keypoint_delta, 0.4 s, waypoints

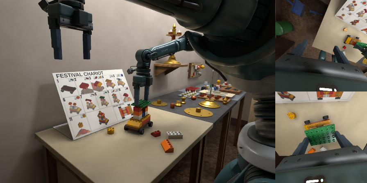R 25 206 774, -1 100 -1, 48 1 88, 88. L -181 1 481, -1 100 0, 48 0 88, 88. Base. Camera 346, 1 21 98, 100 -3 0

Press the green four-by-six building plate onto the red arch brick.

R500497501505499507495500489 L500500500499500501499500500 B500500500
